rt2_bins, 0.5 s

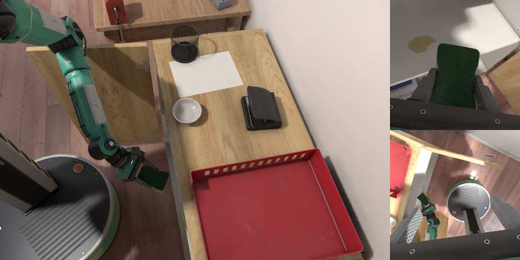R 573 80 1311, 0 0 -100, 0 -100 0, 110. L 332 376 674, 64 33 -70, 45 -89 -1, 57. Camera 653 220 1663, -31 36 -88, 70 71 4

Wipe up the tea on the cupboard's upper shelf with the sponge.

0 128 128 128 128 128 128 0 144 139 114 128 128 133 125
